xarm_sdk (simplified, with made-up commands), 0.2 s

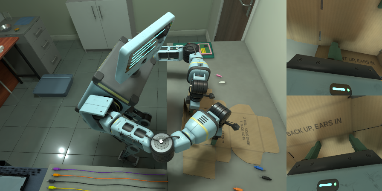R 623 -106 15, 4 0 -100, 12 -99 0, 90. L 489 7 31, -8 -2 -100, 12 -99 1, 0. Base. Camera 503 -645 927, -28 59 -76, 94 33 -9
right.set_servo_cartesian([623.4, -106.3, 15.1, -180.0, -2.2, 6.6])
right.set_gripper_position(697)
left.set_servo_cartesian([488.8, 7.2, 30.9, 179.4, 4.7, 6.7])
left.set_gripper_position(0)
base.move(0.0, 0.0, 0.0)

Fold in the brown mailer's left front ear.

right.set_servo_cartesian([623.2, -106.6, 2.1, -179.8, -1.9, 7.0])
left.set_servo_cartesian([486.1, 4.1, 28.9, 179.5, 4.7, 6.8])
